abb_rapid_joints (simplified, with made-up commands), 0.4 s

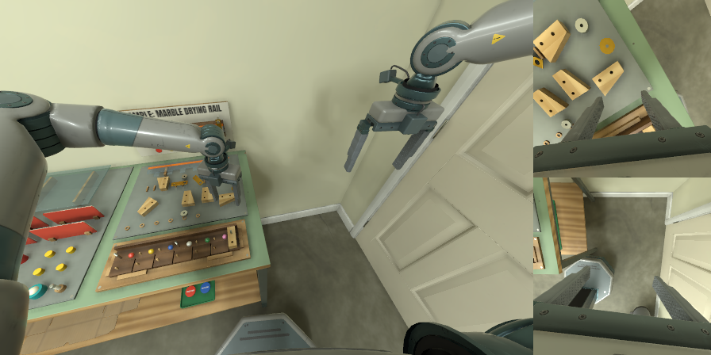R joints -26 135 29 122 -57 66 -133, 474 -322 277, 0 0 -100, 0 -100 0, 128. L joints 99 29 -112 110 -88 71 -119, 551 112 64, -1 0 -100, -31 -95 0, 77. Torso joints 728. Base. Camera 136 -7 599, 70 -5 -72, -7 -100 0
T_ROB_R: MoveAbsJ [-26.0,134.8,28.9,122.1,-57.2,66.3,-133.4], v10, fine, tool0;
T_ROB_R: g_MoveTo 128.0;
T_ROB_L: MoveAbsJ [98.6,28.8,-111.8,109.7,-88.4,70.9,-118.7], v10, fine, tool0;
T_ROB_L: g_MoveTo 77.3;
Set_torso [728.2];
Set_base [0.0,0.0,0.0];

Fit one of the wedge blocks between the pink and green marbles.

T_ROB_R: MoveAbsJ [-25.9,134.8,28.9,122.2,-57.2,66.4,-133.4], v10, fine, tool0;
T_ROB_L: MoveAbsJ [95.9,27.3,-112.2,99.2,-87.9,69.7,-102.0], v150, fine, tool0;
Set_base [0.0,-0.2,0.0];
